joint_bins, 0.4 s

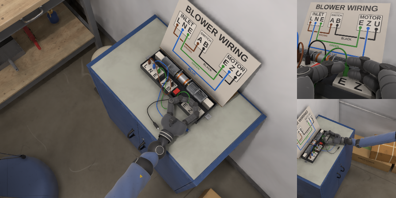R joints 31 54 -62 68 32 6 157, 979 -605 59, 99 10 -1, 10 -99 7, 3, tips 0 -15 159, 15 9 159, -15 13 160. Torso joints 901. Base. Camera 536 -736 1184, 28 23 -93, 64 -77 0

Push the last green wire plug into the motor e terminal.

128 131 129 135 126 125 127 0 128 124 131 128 131 130 128 130 130 128 128 128 128
